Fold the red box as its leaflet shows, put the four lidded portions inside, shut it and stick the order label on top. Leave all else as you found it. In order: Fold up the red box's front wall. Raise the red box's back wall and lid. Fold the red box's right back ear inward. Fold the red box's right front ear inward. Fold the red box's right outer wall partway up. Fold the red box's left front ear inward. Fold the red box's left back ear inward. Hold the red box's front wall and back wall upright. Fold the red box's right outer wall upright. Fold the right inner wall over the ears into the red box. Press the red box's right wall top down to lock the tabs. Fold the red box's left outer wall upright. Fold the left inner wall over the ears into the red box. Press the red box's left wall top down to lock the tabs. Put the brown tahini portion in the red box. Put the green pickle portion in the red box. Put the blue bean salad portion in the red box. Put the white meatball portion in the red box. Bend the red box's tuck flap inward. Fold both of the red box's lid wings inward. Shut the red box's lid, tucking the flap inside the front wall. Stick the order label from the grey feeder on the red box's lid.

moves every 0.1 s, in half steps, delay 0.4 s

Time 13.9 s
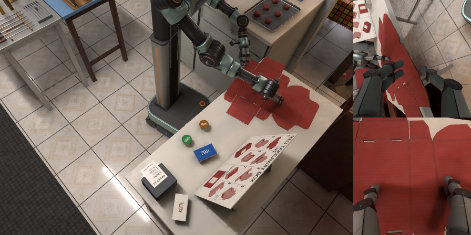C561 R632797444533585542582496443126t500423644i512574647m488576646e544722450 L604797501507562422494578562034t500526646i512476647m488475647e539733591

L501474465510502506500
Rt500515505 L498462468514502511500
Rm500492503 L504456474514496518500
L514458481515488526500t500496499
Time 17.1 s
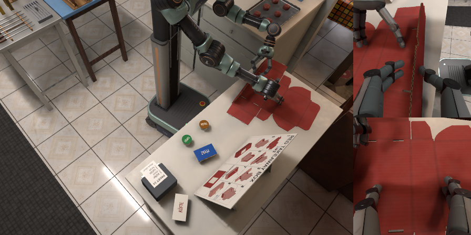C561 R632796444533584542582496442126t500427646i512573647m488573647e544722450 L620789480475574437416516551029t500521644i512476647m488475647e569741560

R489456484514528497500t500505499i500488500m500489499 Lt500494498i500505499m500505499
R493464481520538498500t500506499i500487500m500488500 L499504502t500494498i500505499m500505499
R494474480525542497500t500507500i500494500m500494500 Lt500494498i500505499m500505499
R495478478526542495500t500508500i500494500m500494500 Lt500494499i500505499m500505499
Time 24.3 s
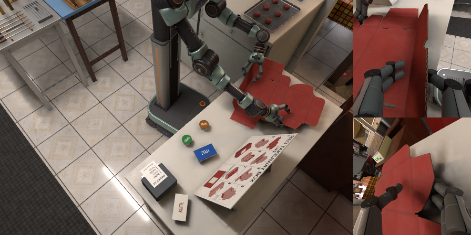C561 R646791407586551508468565431039t500472645i512531648m488525646e536725439 L610796473478569431410513542031t500525645i512477646m488477645e558741558

Ri500494498 Lm500497503
hold
Ri500495499 Lm500496503
R497488505494492499500i500495499 Lm500495504
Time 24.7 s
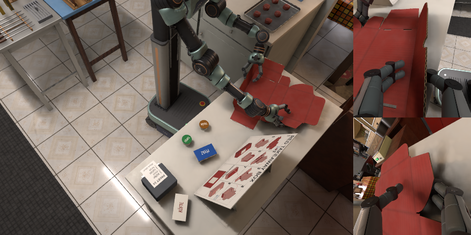C561 R646791407586551508468565431038t500473645i512530648m488526646e536725439 L610796473479569431410514541031t500525645i512476646m488478645e558741558

R493470512483478494500i500494499
R484454518473466490500 L494518506m500494504
R474450524469460490500 Lm500493504
R466450524467460489500i500493499
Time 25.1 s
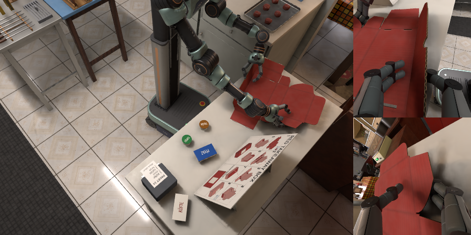C561 R646791407586551508468565431037t500473645i512528646m488526646e536725439 L610796473479569430410515541031t500525645i512476646m488478645e558741558

R461452525466460486500 Lm500492504
R456456525468462487500i500492499
R453464527468464487500 Lm500491505
R448470527465462488500i500491499 Lm500490505
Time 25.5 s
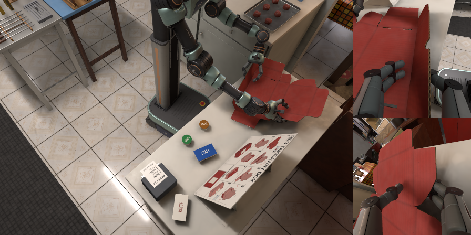C561 R642782411586548519491551414037t500473645i512528647m488526646e530729441 L610795473480569430410515541031t500525645i512476646m488478645e558741558

R447476528467462489500
R449482525467462489500i500491498 Lm500489504
R450490523467460489500 Lm500489504
R452494520469460490500 Lm500489504
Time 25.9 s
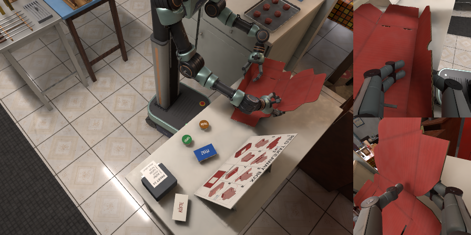C561 R633774416583546530519528406037t500473645i512528647m488526646e521734443 L610795473480569430410515541030t500525645i512476646m488479646e558741558

R453498518469460490500i500496499m500498500 Lm500489504
R457502516468462492500 Lm500489504
R461504513468462492500i500498500 Lm500489504
R462508512468460492500i500499500m500498500
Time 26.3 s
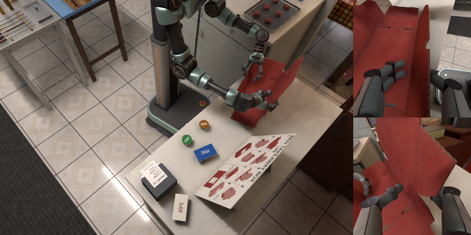C561 R622771421577548541546503411035t500473645i512523646m488527647e513736443 L610795473479569430410515541031t500525645i512476646m488477646e558741558

R463512510468458494500 Lm500489504
R466512509468460494500i500500499
R470512507468462494500m500498499
R467516508467460496500i500500499
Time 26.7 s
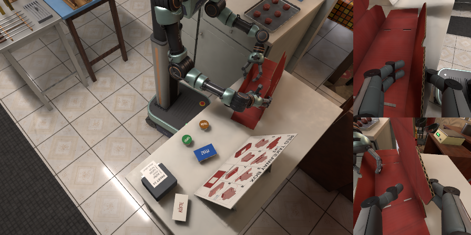C561 R613771425568554549567480429035t500473645i512523646m488527647e509737442 L610796474479569430410515541032t500525645i512476646m488476647e558741558

R467518508469460497500i500499500
R469522509468458499500i500499500 Lm500489503
R469524509468458499500
R477518507475468499500
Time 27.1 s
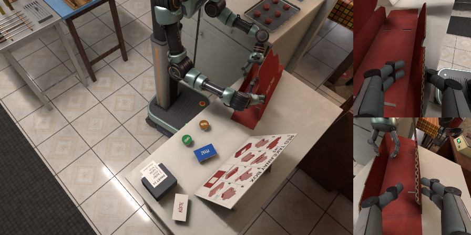C561 R605774427556563553583463457035t500473645i512525646m488526647e508737441 L610796474479569430410515541032t500525645i512476646m488476647e558741558

R486510503486482500500m500501500
hold
Ri500495499
Ri500494499
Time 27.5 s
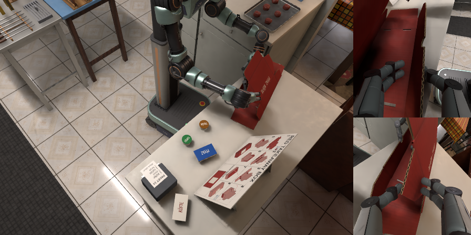C561 R598779428542575552589456492036t500473645i512527647m488525646e509737443 L610796474479569430410515541032t500525645i512476646m488476647e558741558

R507498500506508501500i500493499
R519490496518524502500
R529482492529536502500i500493499 Lm500489502
R535478489534542502500
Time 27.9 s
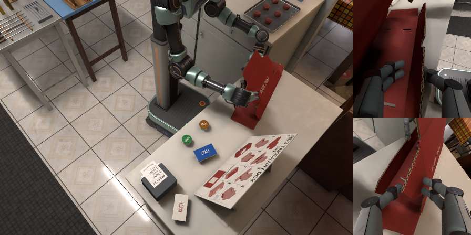C561 R597779428539577551590455498038t500473645i512529647m488526646e509738444 L610796474479569430410515541032t500525645i512476646m488476647e558741558

R535480489533542504500
R535482489533542504500 Lm500490503
R535486489533540504500i500499500
R535488486534540507500i500501500
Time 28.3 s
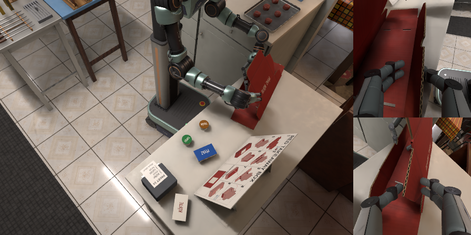C561 R601777428548570553588458476035t500473645i512524646m488526646e509737442 L610796474479569430410515541032t500525645i512476646m488475647e558741558

R536490484534540507500 Lm500491503
R536492484534542507500i500502500
R536492484534542507500i500502500
R537492483532540508500i500502500 Lm500491504
